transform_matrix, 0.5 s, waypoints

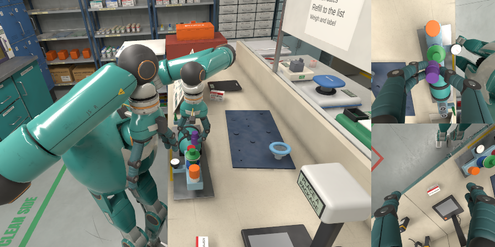R 384 -214 325, 0 0 -100, 0 100 0, 126, tips 0 -75 146, 12 74 147, -12 74 147. L 341 55 210, 0 1 -100, -92 -40 0, 20, tips 0 19 145, 12 -17 146, -12 -18 146. Base. Camera 671 -517 694, -45 71 -54, 86 51 -5
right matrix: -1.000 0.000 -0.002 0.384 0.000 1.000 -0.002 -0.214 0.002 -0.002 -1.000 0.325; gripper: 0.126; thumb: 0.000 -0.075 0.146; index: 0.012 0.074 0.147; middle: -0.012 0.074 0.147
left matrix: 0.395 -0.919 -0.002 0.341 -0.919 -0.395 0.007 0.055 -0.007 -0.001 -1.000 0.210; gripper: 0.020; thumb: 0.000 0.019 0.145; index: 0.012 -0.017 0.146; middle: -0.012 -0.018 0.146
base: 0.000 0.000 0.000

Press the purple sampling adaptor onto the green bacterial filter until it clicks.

right matrix: -1.000 0.001 0.000 0.384 0.001 1.000 0.002 -0.214 0.000 0.002 -1.000 0.324
left matrix: 0.407 -0.913 -0.012 0.338 -0.913 -0.407 -0.001 0.037 -0.004 0.011 -1.000 0.208; gripper: 0.005; thumb: 0.000 0.004 0.139; index: 0.012 -0.006 0.142; middle: -0.012 -0.006 0.142
